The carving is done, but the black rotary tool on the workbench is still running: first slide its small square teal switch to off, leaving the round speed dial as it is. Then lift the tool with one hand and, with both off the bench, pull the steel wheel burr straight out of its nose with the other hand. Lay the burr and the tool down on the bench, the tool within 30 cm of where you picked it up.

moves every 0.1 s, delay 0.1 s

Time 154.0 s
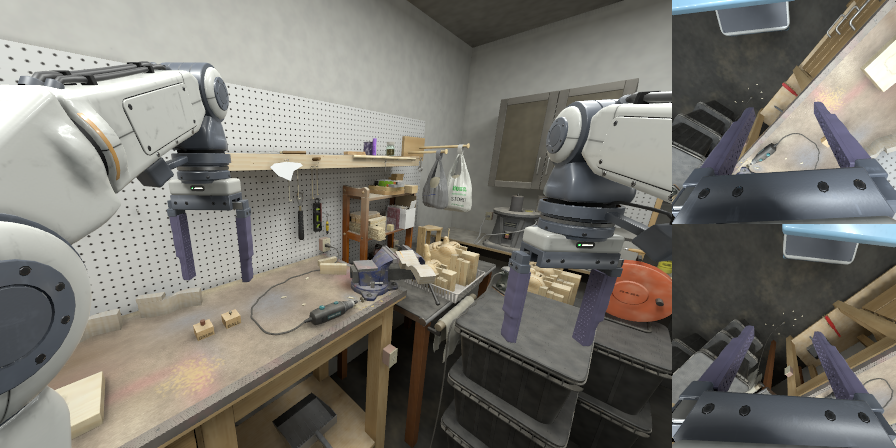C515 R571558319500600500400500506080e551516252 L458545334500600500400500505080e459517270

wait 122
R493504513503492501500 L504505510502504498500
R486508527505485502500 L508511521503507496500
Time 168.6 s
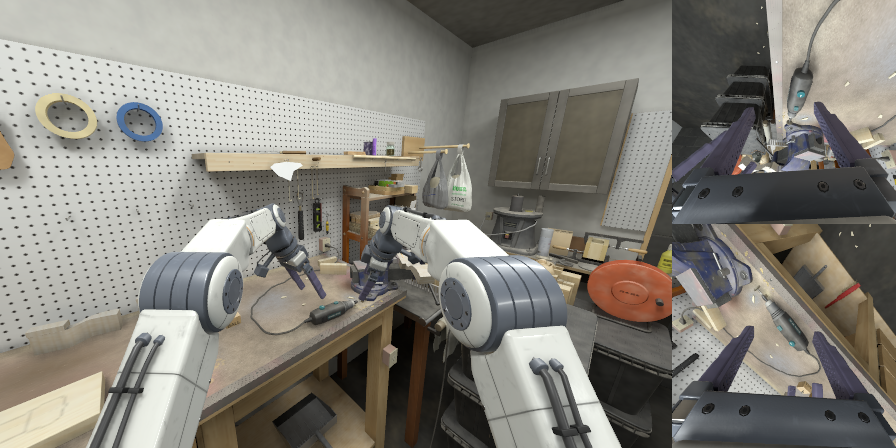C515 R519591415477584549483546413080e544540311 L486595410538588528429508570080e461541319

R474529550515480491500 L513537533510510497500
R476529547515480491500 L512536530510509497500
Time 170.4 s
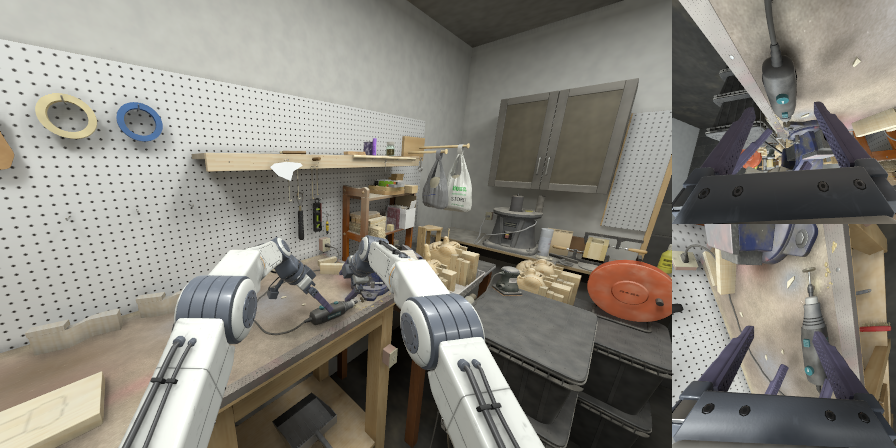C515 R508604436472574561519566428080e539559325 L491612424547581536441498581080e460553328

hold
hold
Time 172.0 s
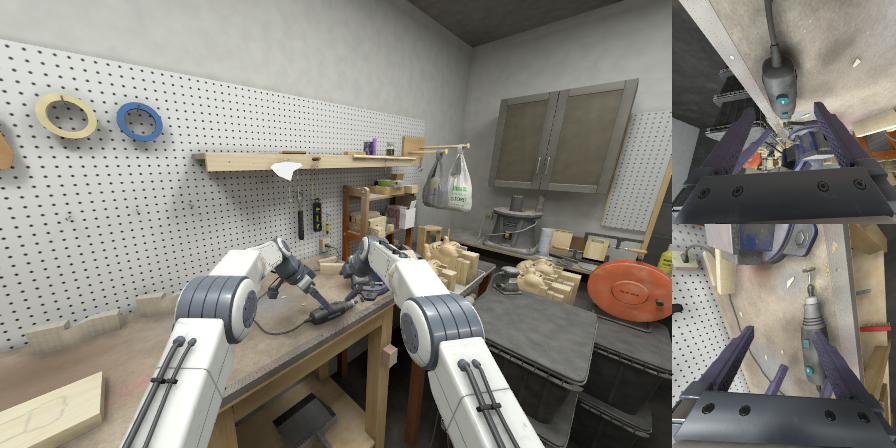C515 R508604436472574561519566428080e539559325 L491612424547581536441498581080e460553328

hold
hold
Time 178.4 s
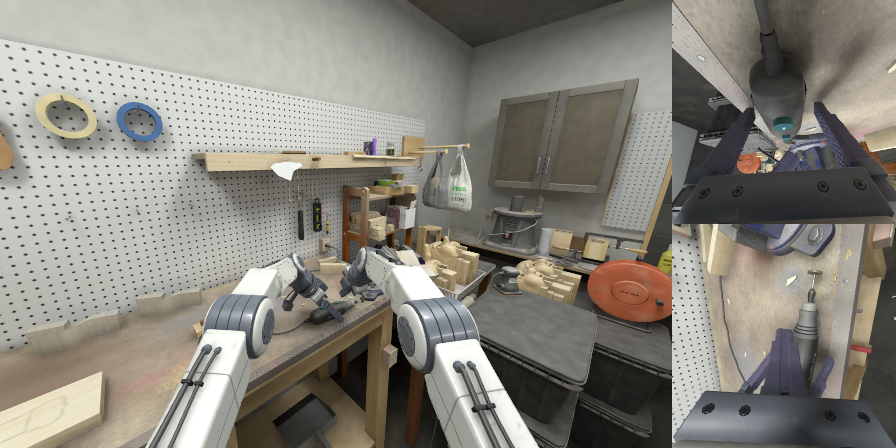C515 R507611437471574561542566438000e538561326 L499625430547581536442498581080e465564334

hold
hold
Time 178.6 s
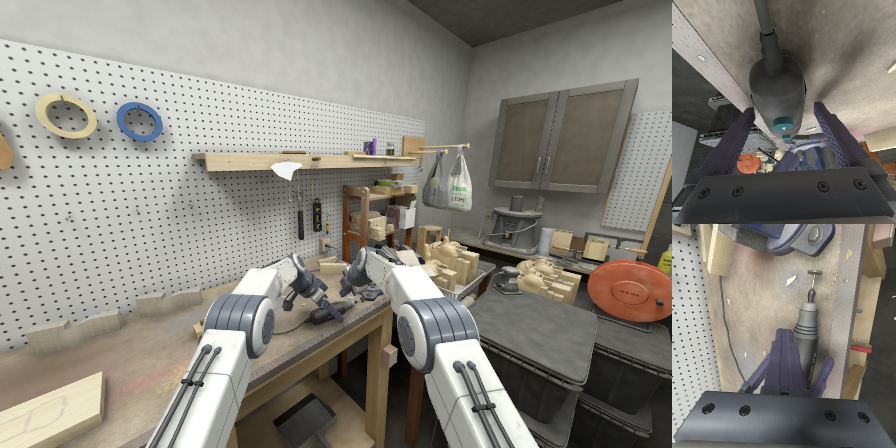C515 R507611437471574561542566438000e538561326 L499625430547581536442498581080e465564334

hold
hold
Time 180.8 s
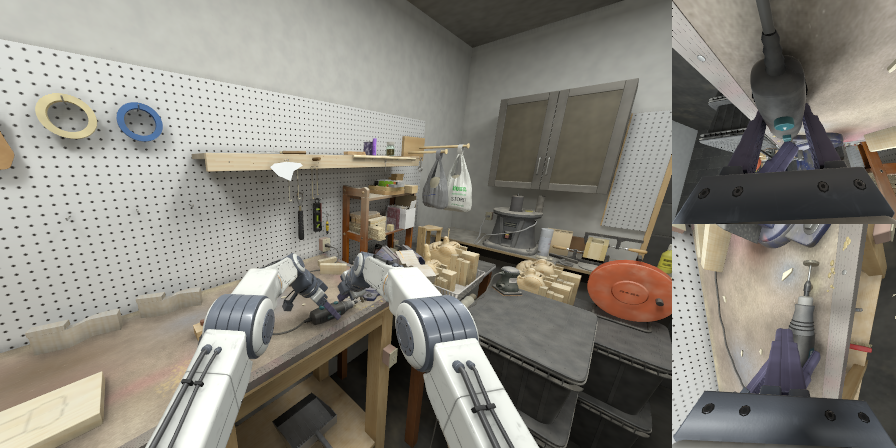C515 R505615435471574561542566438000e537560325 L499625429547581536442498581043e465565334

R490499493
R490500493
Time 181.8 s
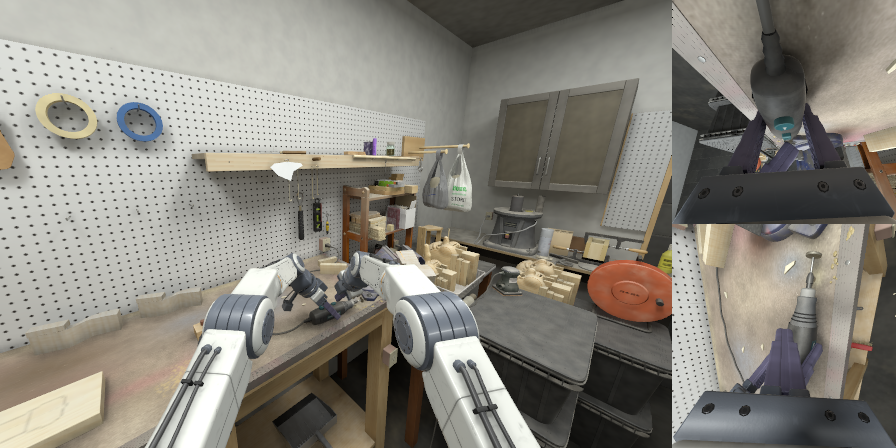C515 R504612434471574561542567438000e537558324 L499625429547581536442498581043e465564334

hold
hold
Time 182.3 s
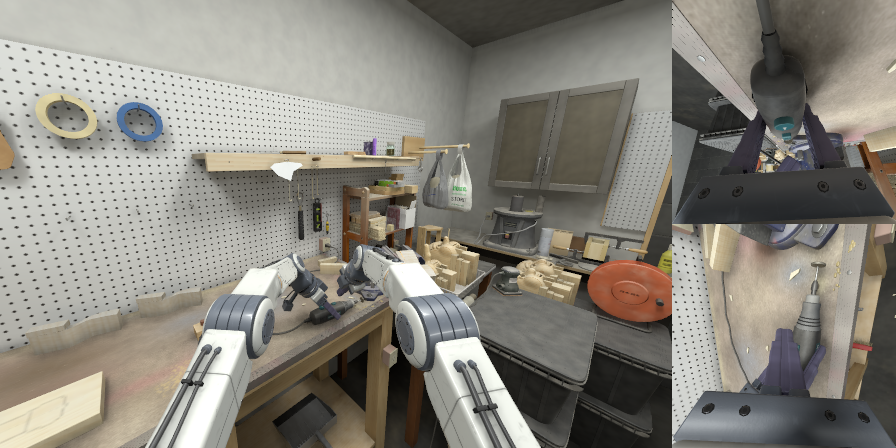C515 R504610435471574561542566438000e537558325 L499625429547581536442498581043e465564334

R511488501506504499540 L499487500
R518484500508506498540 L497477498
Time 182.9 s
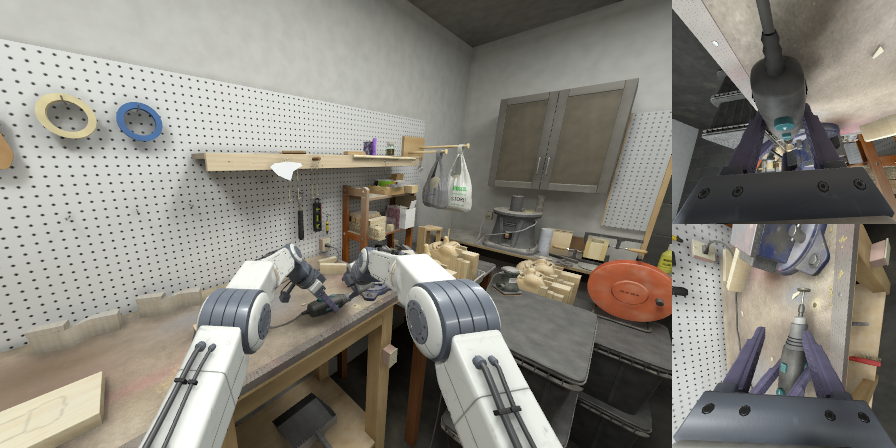C515 R513604435479566572538573444050e540548318 L496614427547581536441498581043e463558331

R518498500507505498500 L483481484
R512500500 L489490489
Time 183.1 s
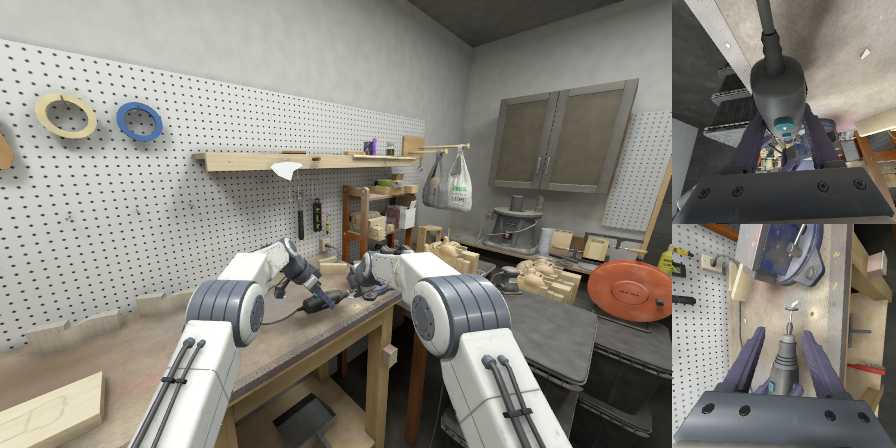C515 R516604435483563576537575446050e540546317 L494611424546581536441498581043e462553328

L494494494
R502500499501501500500
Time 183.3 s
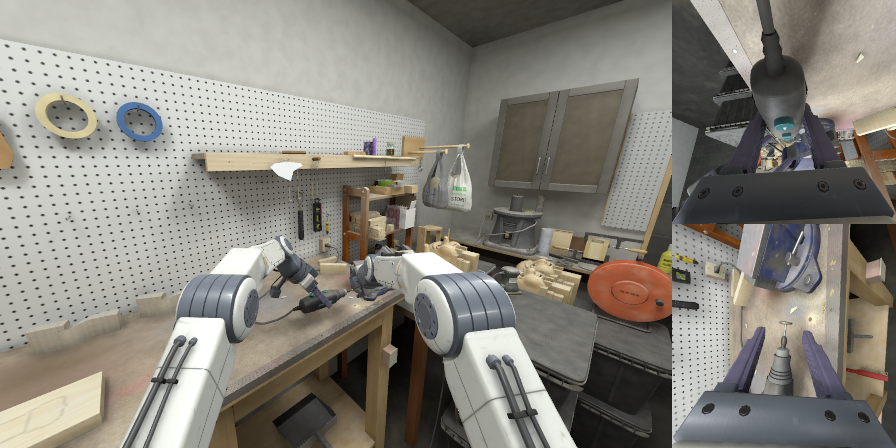C515 R518604435484562577537576447050e541546316 L492610423546581536441498581043e461552327

L499498499
hold
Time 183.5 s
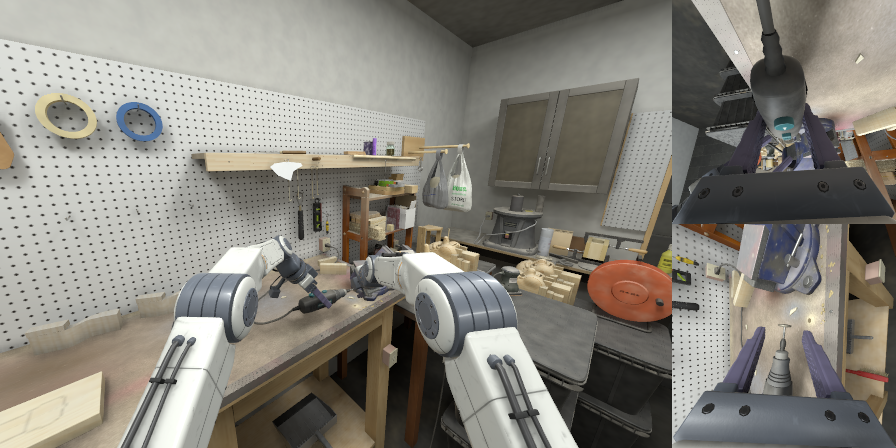C515 R518604435484561577537576447050e541545316 L492610423546581536441498581043e461551327

hold
R500500500
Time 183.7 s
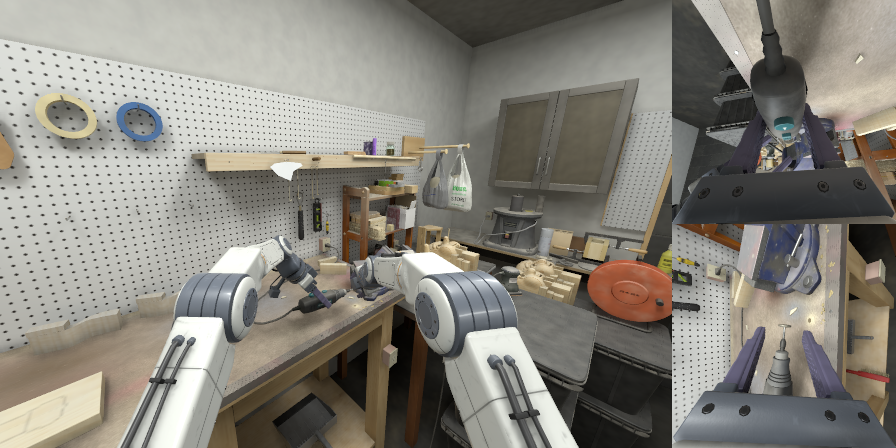C515 R518604435484561577536577447050e541545316 L492610423546581536441498581043e461551327

R500503504
R499509512
R498514517
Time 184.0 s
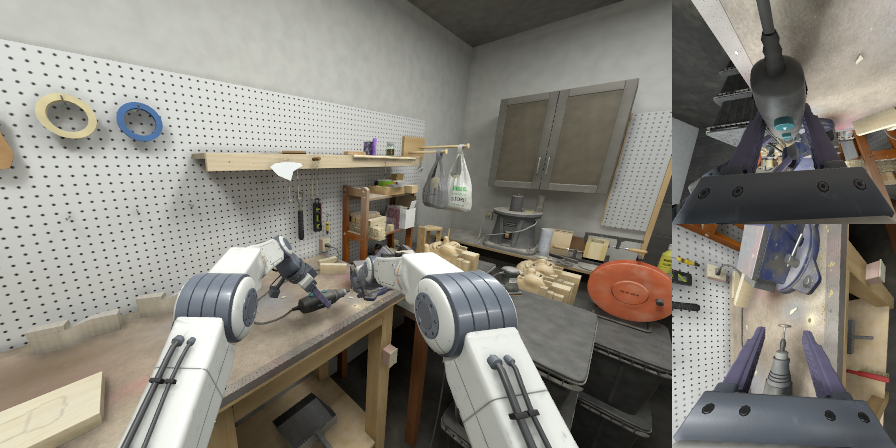C515 R518604436484561577537577447050e540547317 L492610423546581536441498581043e461551327

R497516519
R498512515500501500500
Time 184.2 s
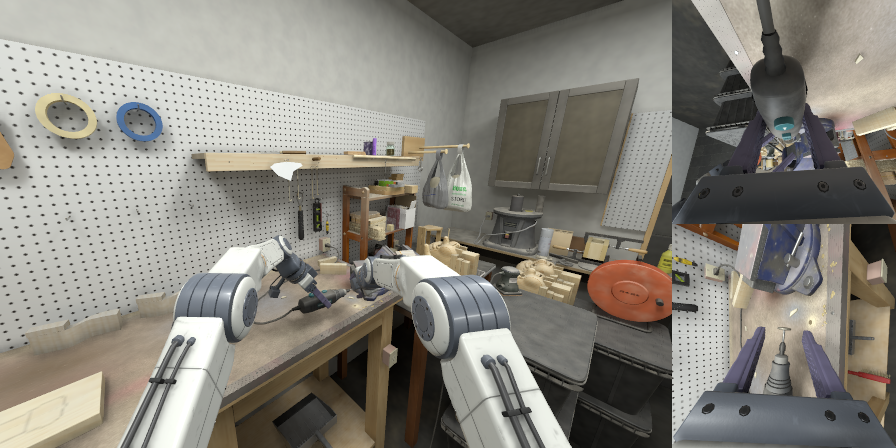C515 R518606438484561577537576447050e540549319 L492610423546581536441498581043e461551327

R499507509
R499503504
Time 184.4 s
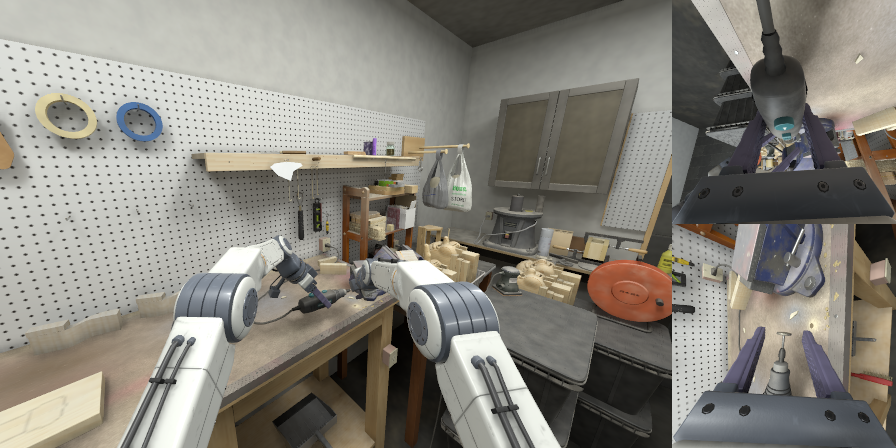C515 R517609441484562577536576447050e540552321 L492610423546581536441498581043e461551327

hold
hold
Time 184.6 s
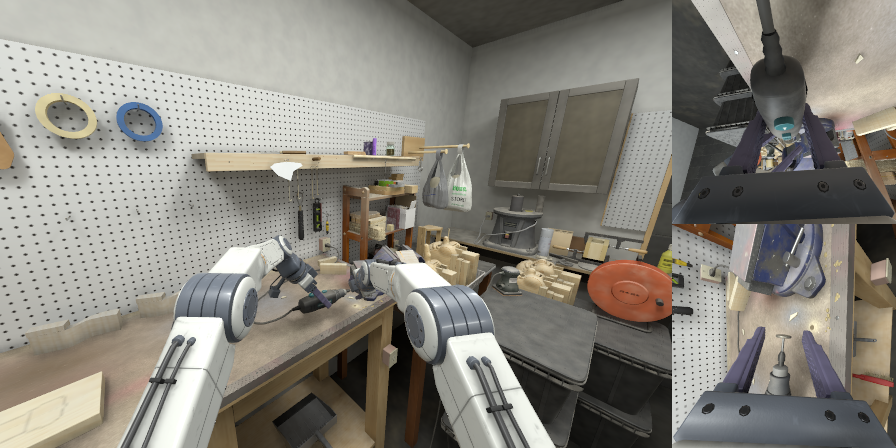C515 R517609442485562577536576446050e539554322 L492610423546581536441498581043e461551327

hold
R500499500500500500460
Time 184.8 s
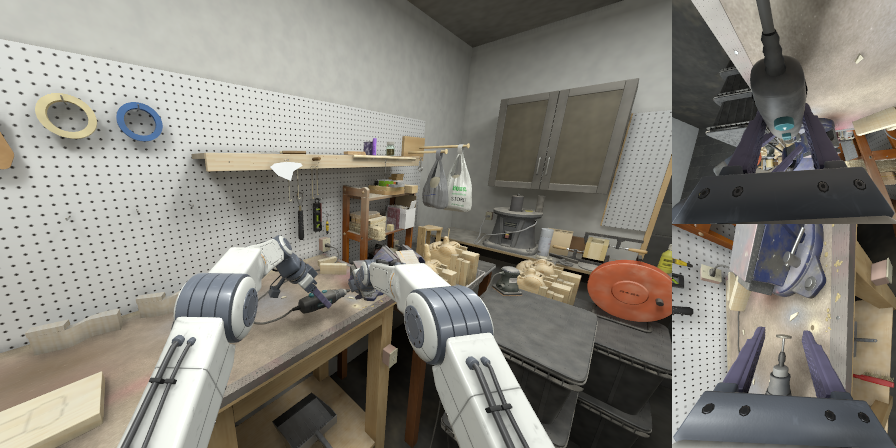C515 R517609442485562577536576446050e539554322 L492610423546581536441498581043e461551327

R500500500500500500460
R500499500500500500462
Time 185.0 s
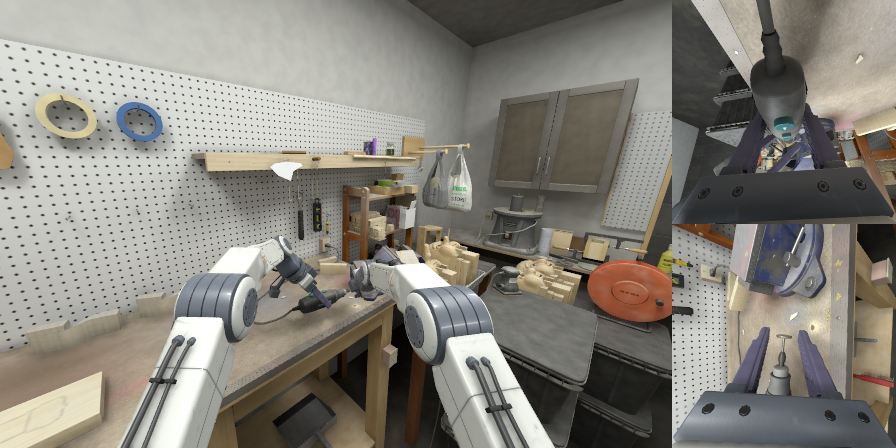C515 R517609442485562577536576446019e539554322 L492610423546581536441498581043e461551327

R500500499
hold
R501500500
R503500501 L499498499
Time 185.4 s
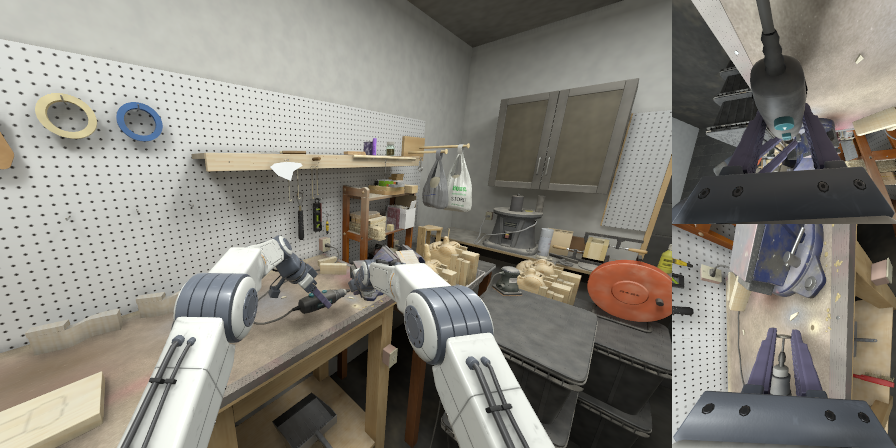C515 R517609442485562577536576446019e539554322 L492610423546581536441498581043e461551327

R505500503 L498498498
R508500505 L496498497
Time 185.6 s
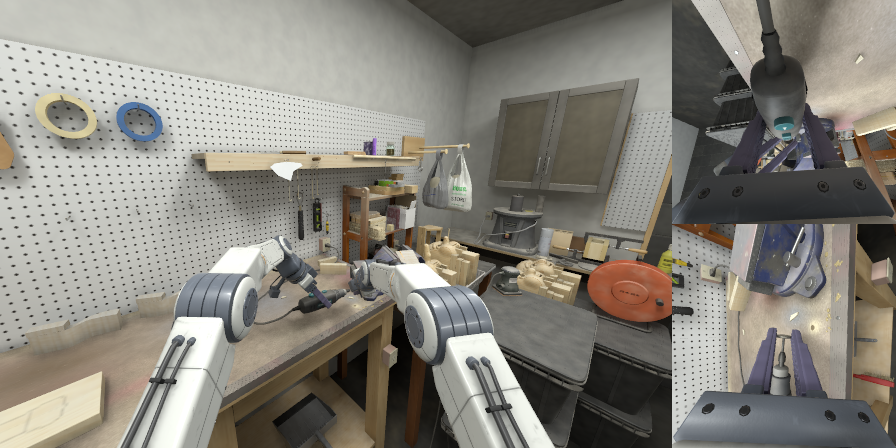C515 R517609442484562577536576446019e539554322 L492610423546581536441498581043e461551327

R510500507500500500500 L494497496
R514500509 L492498494
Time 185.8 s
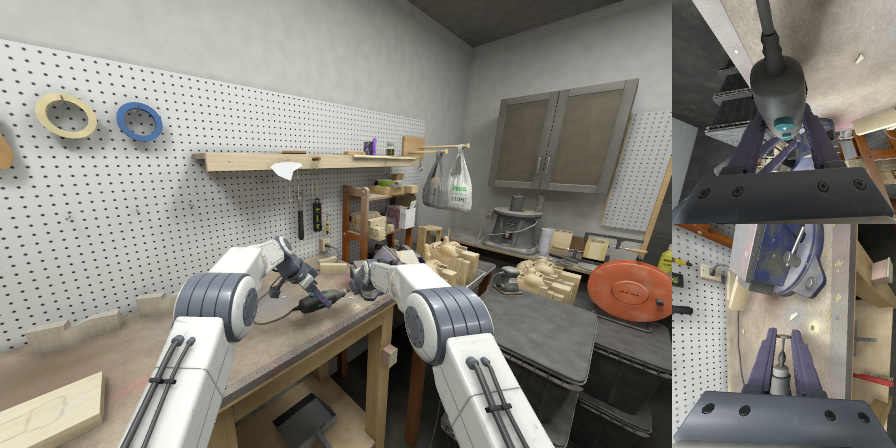C515 R517610443483562577536576446019e540555323 L492610423547581537440498580043e461551326

R517499511 L489498493
R511500508 L493497495
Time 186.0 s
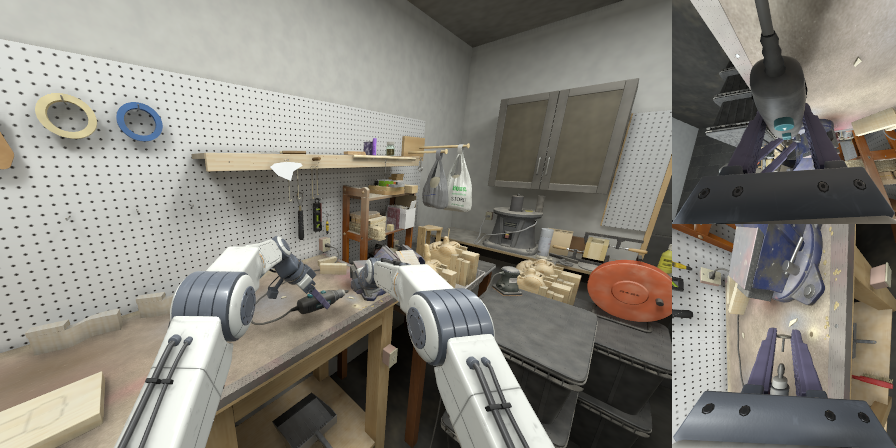C515 R520610445484562577536576446019e541556324 L490610421546581536441498581043e460550325

R510500506 L495498496
R509500505 L496498497
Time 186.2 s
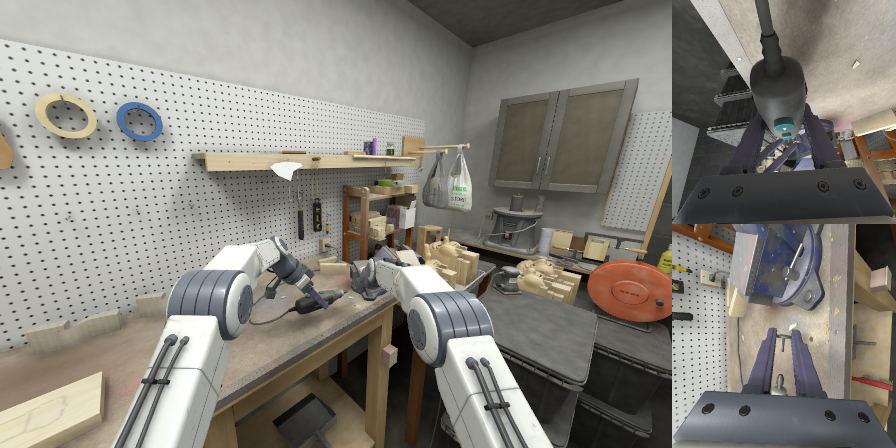C515 R522610446484562577536576446019e541557325 L490610421546581536441498581043e460549325

L497498498
L498498499
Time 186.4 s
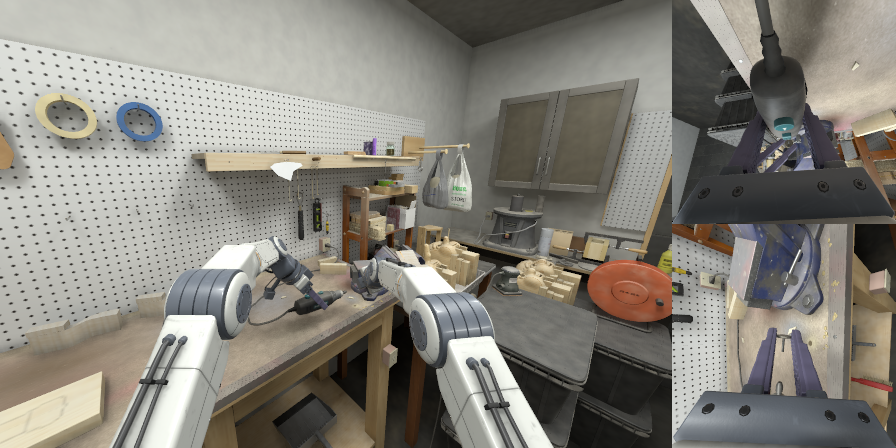C515 R523610447484562577536576446019e542558325 L489610420546581536441498581043e459549325

hold
hold
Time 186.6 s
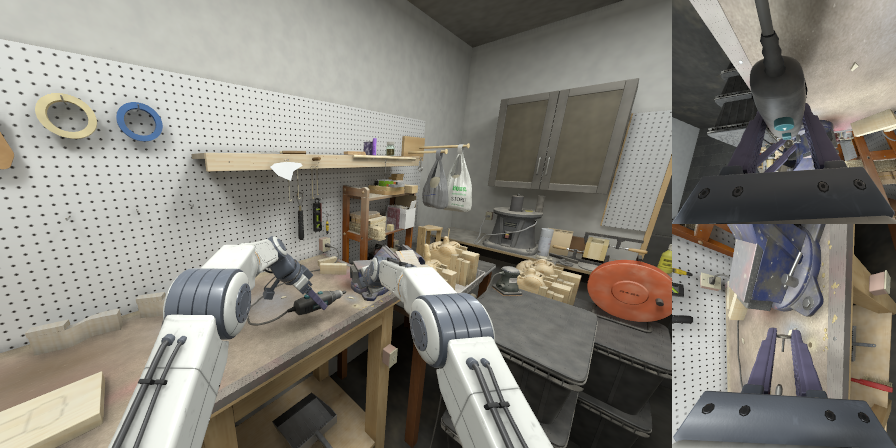C515 R524610447484562577536576446019e542559325 L489610420546581536441498581043e459549325

R497502498500495493500 L499501502500497500500
R493505496499491487500 L498503505500494500500
R490507495499487482500 L497506507500491500500
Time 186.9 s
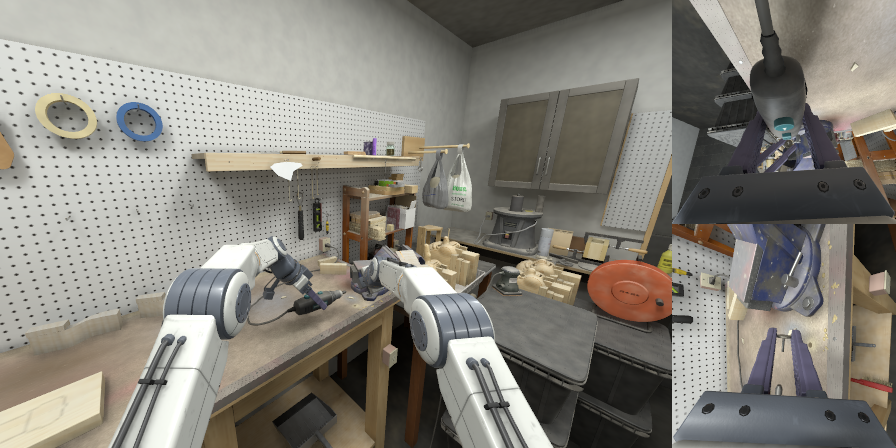C515 R524610447484562577537576447019e542559325 L489610420546581536441498580043e459549325

R490507494498486480500 L497507508500490500500
R491507494499485480500 L497507508501490500500
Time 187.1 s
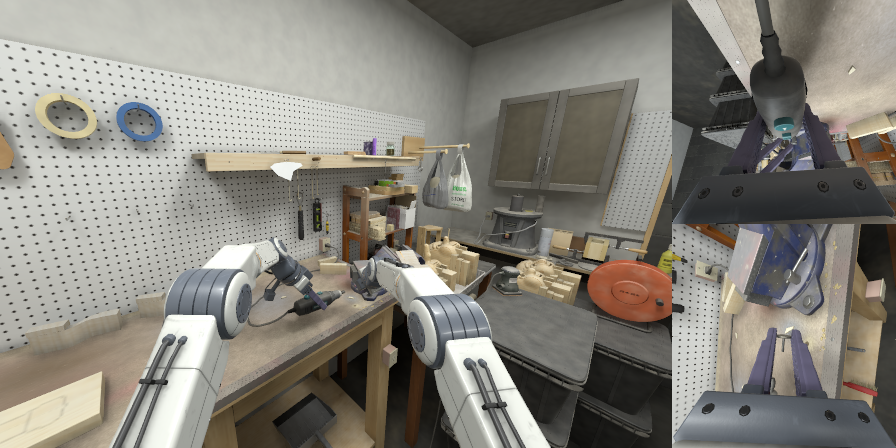C515 R522611446485564576548571449019e541559326 L488611422544581538437498578043e460549325

R491506494499485480500 L497506508501490500500
R490507494499485480500 L497507507500490500500
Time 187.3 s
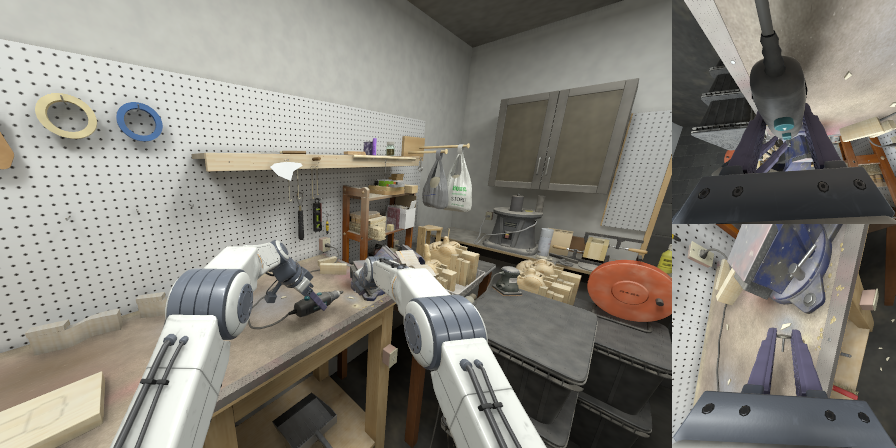C515 R520612445487566574563563455019e540560326 L488613423542581541432498573043e460549325

R490507494498485480500 L497507507500489500500
R490507494498485480500 L497508507500489500500
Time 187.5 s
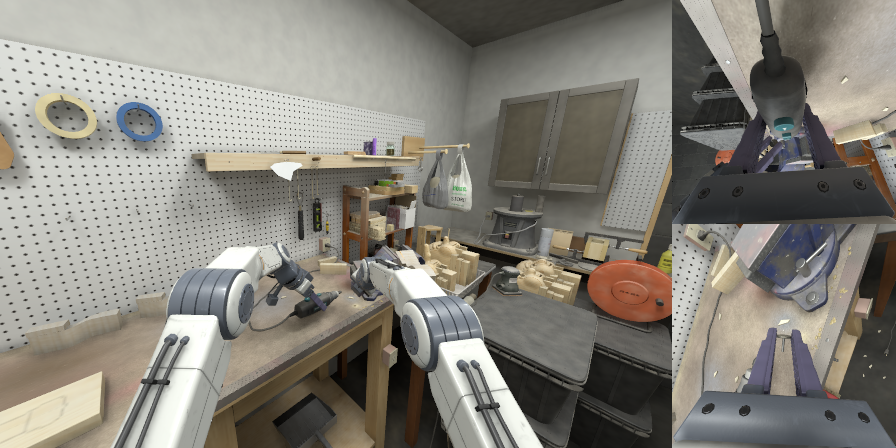C515 R518614444488568572573555460019e538561326 L487614425539581544427498569043e461549325

R491507494498486480500 L497509506500490499500
R490507494499485479500 L497509505500493500500
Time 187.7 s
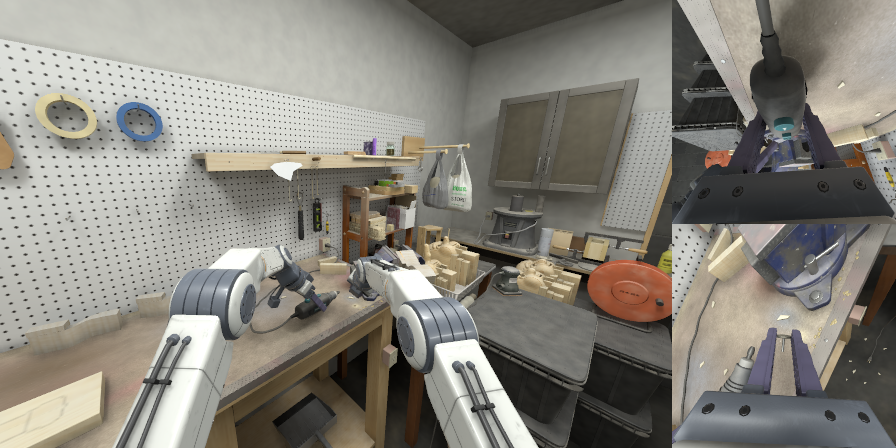C515 R517614443489570571580548465019e538561326 L487616426537581545424498565043e461549325

R491507495499485479500 L497510505500495500500
R491507495499485480500 L498510504
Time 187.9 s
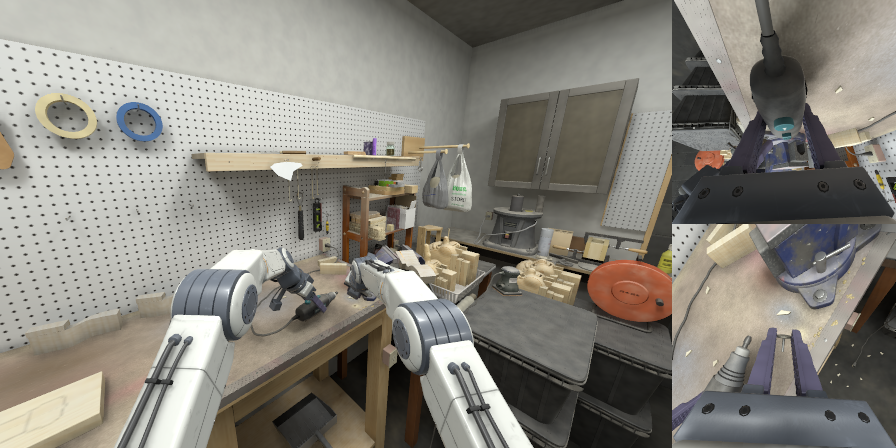C515 R516616442492571570588538471019e536562326 L486618427535581547421498561043e462549325

R491508495499486480500 L499510503
R492509495499486480500 L499510501
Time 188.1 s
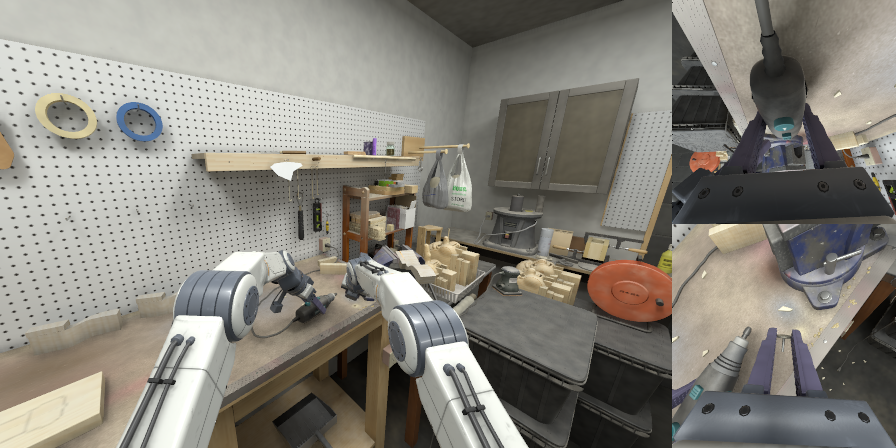C515 R514617441495573569595525481019e534563326 L486620428534581548420498560043e462551326

R493510495499486480500 L499509501
R492513495499489485500 L499507500
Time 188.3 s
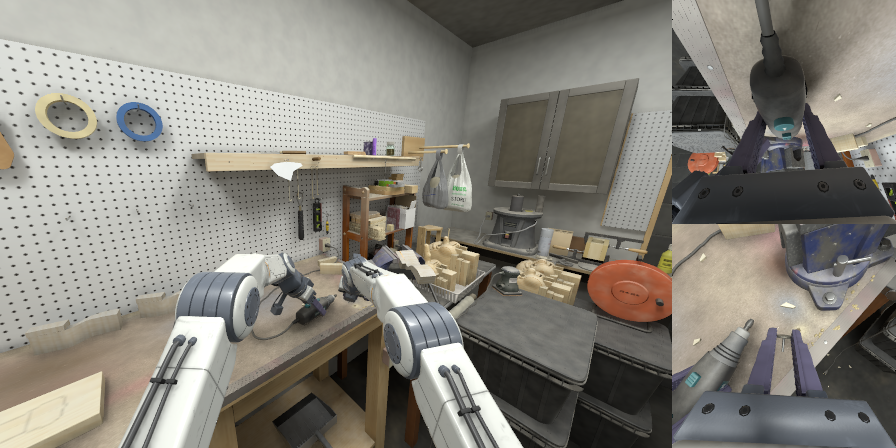C515 R513619440498573568598513489019e532564326 L486622428534581548420498560043e462551327

R492517495499492490500 L499506500
R494518497 L500504500
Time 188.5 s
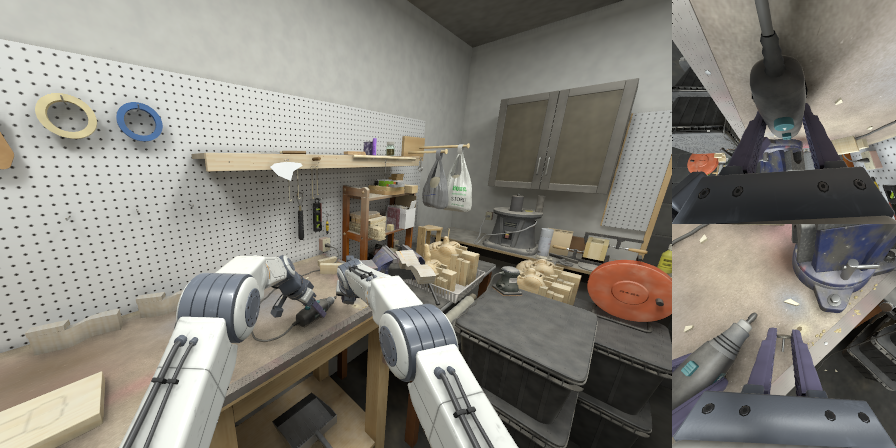C515 R512620440500574568600506494019e531565326 L486623428534581548420498560043e462552327

R496517498 L500504499
R498511499
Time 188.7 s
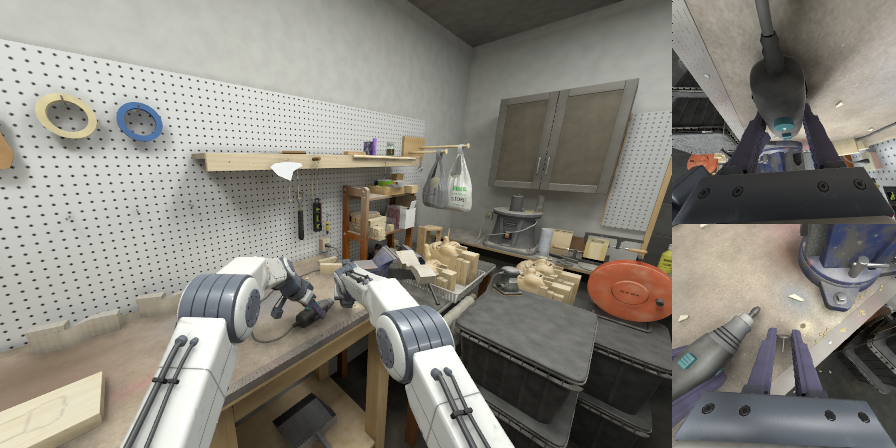C515 R510623439500574567600502497019e530565326 L486624428534581548420498560043e462552327

L500500499
hold
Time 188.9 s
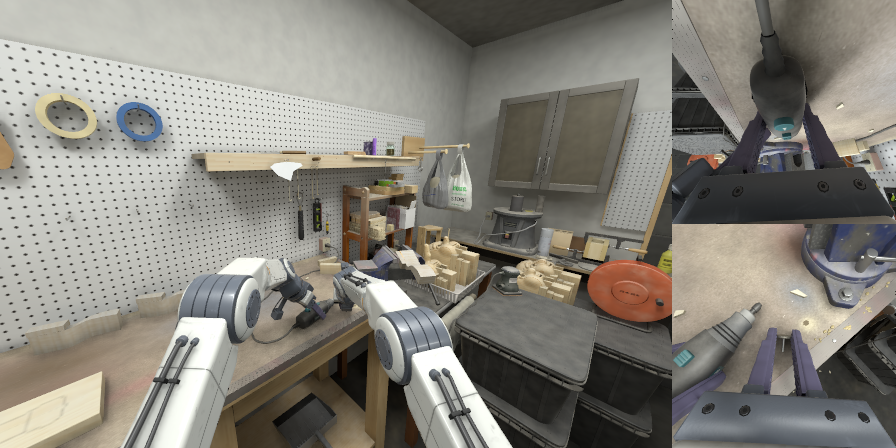C515 R510626439500574567600502498019e530566326 L486625428534581548420498560043e462552327

hold
R500501500500500500521 L500500500500500500532
